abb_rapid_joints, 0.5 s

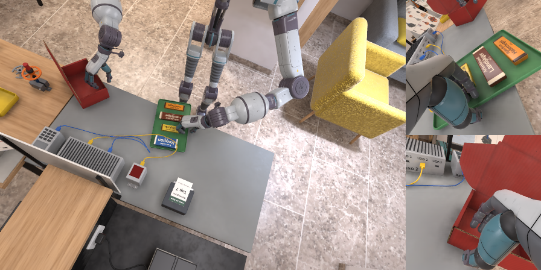R joints -35 57 24 127 22 -63 80, 408 -544 878, 13 12 -98, 68 -73 0, 51, tips 21 23 153, 30 94 155, 6 94 155. L joints 59 32 -71 98 73 -56 -35, 567 -54 826, 3 -1 -100, -1 100 -1, 23, tips 22 -36 153, 30 -79 155, 6 -80 154. Torso joints 547. Base. Camera 1130 -123 1992, -42 12 -90, -11 98 18
T_ROB_R: MoveAbsJ [-34.7,56.9,23.6,127.4,21.6,-62.7,80.5], vmax, fine, tool0;
T_ROB_R: g_MoveTo 50.7;
T_ROB_R: Set_thumb [21.5,22.7,153.2];
T_ROB_R: Set_index [29.6,93.6,154.6];
T_ROB_R: Set_middle [6.0,94.0,154.5];
T_ROB_L: MoveAbsJ [58.6,31.8,-71.2,98.3,72.9,-55.7,-35.3], vmax, fine, tool0;
T_ROB_L: g_MoveTo 22.9;
T_ROB_L: Set_thumb [21.6,-36.4,153.4];
T_ROB_L: Set_index [30.1,-79.1,155.0];
T_ROB_L: Set_middle [5.8,-80.3,154.1];
Set_torso [547.1];
Set_base [0.0,0.0,0.0];

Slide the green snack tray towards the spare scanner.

T_ROB_R: g_MoveTo 32.7;
T_ROB_R: Set_thumb [21.6,31.4,153.3];
T_ROB_R: Set_index [29.5,83.3,154.6];
T_ROB_R: Set_middle [6.0,83.7,154.5];
T_ROB_L: g_MoveTo 1.5;
T_ROB_L: Set_thumb [21.7,-46.8,153.4];
T_ROB_L: Set_index [30.1,-65.7,155.2];
T_ROB_L: Set_middle [5.8,-69.4,154.8];
Set_base [0.1,0.0,0.0];
